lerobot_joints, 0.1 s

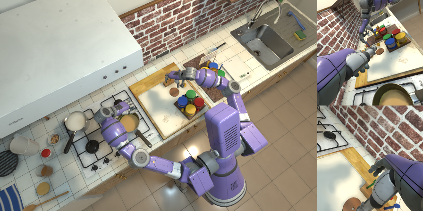R joints 117 28 -73 80 71 -76 29, 631 -60 213, -1 1 -100, 92 38 0, 84, tips 16 -3 125, 24 97 125, 6 96 125, -10 40 66. L joints 148 47 -119 46 -30 91 109, 558 331 299, 0 -9 -100, -31 95 -9, 0, tips 65 -95 80, 23 -80 105, 5 -84 111, -13 -79 106. Torso joints 441. Base. Camera 98 393 1411, 33 -21 -92, -52 -85 1
{"right_j1.pos": 116.9, "right_j2.pos": 27.6, "right_j3.pos": -72.7, "right_j4.pos": 79.8, "right_j5.pos": 71.0, "right_j6.pos": -75.7, "right_j7.pos": 29.5, "right_grip.pos": 88, "right_thumb_x.pos": 15.6, "right_thumb_y.pos": -2.6, "right_thumb_z.pos": 124.8, "right_index_x.pos": 24.3, "right_index_y.pos": 96.6, "right_index_z.pos": 125.2, "right_middle_x.pos": 6.3, "right_middle_y.pos": 96.4, "right_middle_z.pos": 125.4, "right_ring_x.pos": -9.8, "right_ring_y.pos": 39.9, "right_ring_z.pos": 65.7, "left_j1.pos": 147.8, "left_j2.pos": 47.2, "left_j3.pos": -119.4, "left_j4.pos": 46.2, "left_j5.pos": -30.2, "left_j6.pos": 91.3, "left_j7.pos": 109.1, "left_grip.pos": 0, "left_thumb_x.pos": 64.9, "left_thumb_y.pos": -95.2, "left_thumb_z.pos": 80.0, "left_index_x.pos": 22.8, "left_index_y.pos": -80.1, "left_index_z.pos": 104.7, "left_middle_x.pos": 4.9, "left_middle_y.pos": -84.0, "left_middle_z.pos": 110.8, "left_ring_x.pos": -13.3, "left_ring_y.pos": -78.5, "left_ring_z.pos": 105.7, "t1.pos": 441.5, "forward.pos": 0.0, "left.pos": 0.0, "turn_left.pos": 0.0}

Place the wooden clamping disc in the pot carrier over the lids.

{"right_j1.pos": 116.9, "right_j2.pos": 27.5, "right_j3.pos": -72.7, "right_j4.pos": 79.7, "right_j5.pos": 71.0, "right_j6.pos": -75.7, "right_j7.pos": 29.4, "right_grip.pos": 88, "right_thumb_x.pos": 15.6, "right_thumb_y.pos": -2.8, "right_thumb_z.pos": 124.8, "right_index_x.pos": 24.2, "right_index_y.pos": 97.2, "right_index_z.pos": 125.2, "right_middle_x.pos": 6.6, "right_middle_y.pos": 97.0, "right_middle_z.pos": 125.3, "right_ring_x.pos": -9.8, "right_ring_y.pos": 40.6, "right_ring_z.pos": 65.5, "left_j1.pos": 147.7, "left_j2.pos": 47.1, "left_j3.pos": -119.4, "left_j4.pos": 45.9, "left_j5.pos": -30.1, "left_j6.pos": 91.4, "left_j7.pos": 109.1, "left_grip.pos": 0, "left_thumb_x.pos": 64.9, "left_thumb_y.pos": -95.2, "left_thumb_z.pos": 79.9, "left_index_x.pos": 22.6, "left_index_y.pos": -80.6, "left_index_z.pos": 105.1, "left_middle_x.pos": 4.9, "left_middle_y.pos": -84.6, "left_middle_z.pos": 111.1, "left_ring_x.pos": -13.6, "left_ring_y.pos": -78.2, "left_ring_z.pos": 106.2, "t1.pos": 441.5, "forward.pos": 2.5, "left.pos": -21.9, "turn_left.pos": 0.2}
